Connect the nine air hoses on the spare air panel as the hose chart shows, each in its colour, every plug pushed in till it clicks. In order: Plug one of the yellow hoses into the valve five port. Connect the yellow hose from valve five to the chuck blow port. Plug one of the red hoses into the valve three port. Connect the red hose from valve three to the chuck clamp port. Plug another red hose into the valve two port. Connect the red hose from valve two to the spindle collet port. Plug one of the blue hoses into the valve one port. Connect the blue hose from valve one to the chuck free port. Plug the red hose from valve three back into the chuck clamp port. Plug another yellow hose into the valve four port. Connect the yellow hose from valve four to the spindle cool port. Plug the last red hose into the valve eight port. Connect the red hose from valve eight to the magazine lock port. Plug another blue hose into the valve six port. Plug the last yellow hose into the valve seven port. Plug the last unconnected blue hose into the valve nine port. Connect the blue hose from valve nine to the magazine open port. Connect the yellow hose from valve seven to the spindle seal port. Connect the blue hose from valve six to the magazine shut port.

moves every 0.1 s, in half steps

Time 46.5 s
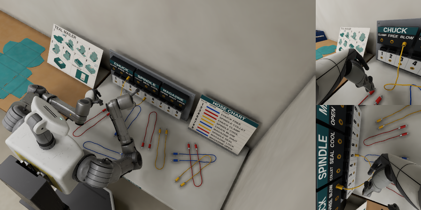C557 R482878502470540586544586475012t516531622i518571624m507547580r489544571e492893404 L441893504547583529539509409011t516469622i518430624m507453580r490456572e347874496

R526518443498494493500e522516452 L499550460498472491500e528650352
R522516458498496493500e518510464 L491542473500476494500e518592391
R523514463497496495500e518508464 L494538476500480492500e512552425
R523514463497496495500e518508464 L496538476500482492500e511546430
R527516454498494493500e523510454 L499542473500480492500e512546418
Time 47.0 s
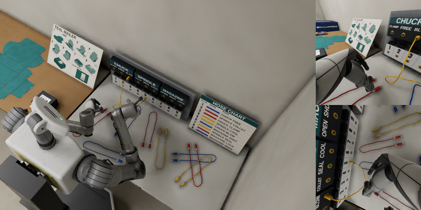C557 R488882491469543584549583475012t516531622i518571624m507547580r489544571e497897392 L440904497547580537556504417011t516469622i518430624m507453580r490456572e352899468

R543528427496492491500e531514424 L505566468499476489500e516556388
R558536402495490486500e539514390 L510582470499474487500e517552372
R566540389496490484500e539510372 L514576485503482490500e516536398
R566542389496490484500e535502365 L514554502e513518439
R565544393495488486500e528494360 L507528506501498498500
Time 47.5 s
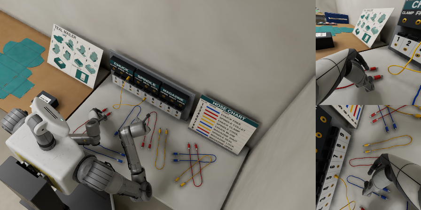C557 R504893465467550580561576478012t516531622i518571624m507547580r489544571e506899364 L443921494547577544568500427011t516469622i518430624m507453580r490456572e355909443

R558540402497490487500e520486368
R547530422497492489500 L498500501
R529520446498494491500
R513508475
hold
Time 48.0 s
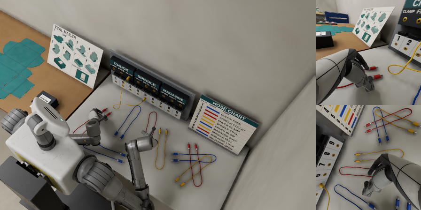C557 R513899451466554577568571480012t516531622i518571624m507547580r489544571e509897340 L443921494547577544568500427011t516469622i518430624m507453580r490456572e355910442

hold
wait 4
R496498499 L498498499
hold
hold
L511512507500498500500
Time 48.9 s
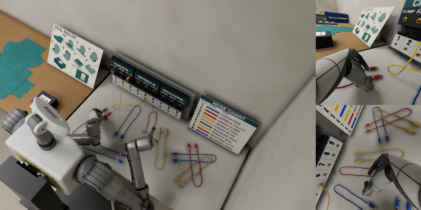C557 R513899451466554577568571480012t516531622i518571624m507547580r489544571e509897340 L443921494547577544568500427011t516469622i518430624m507453580r490456572e355910442

L522526517
R498498499 L529534523
L526536520500498500500
L517532513
L508526508
